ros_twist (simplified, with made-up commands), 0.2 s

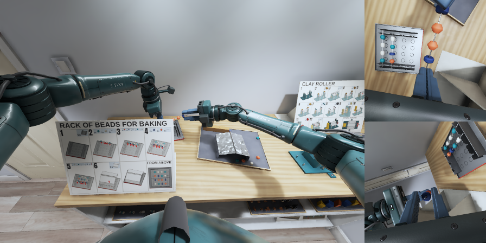R 592 -40 193, 33 89 -30, -14 -27 -95, 24. L 581 73 171, 2 -20 -98, -100 -9 0, 1. Base. Camera 114 -3 571, 76 -3 -65, -4 -100 0

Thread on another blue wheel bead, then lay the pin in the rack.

right_twist: {linear: {x: 0.000, y: 0.000, z: 0.000}, angular: {x: 0.00, y: 0.00, z: 0.00}}
right_gripper: {position: 0.032}
left_twist: {linear: {x: 0.000, y: 0.000, z: 0.000}, angular: {x: 0.00, y: 0.00, z: 0.00}}
left_gripper: {position: 0.000}
cmd_vel: {linear: {x: 0.000, y: 0.000}, angular: {z: 0.00}}
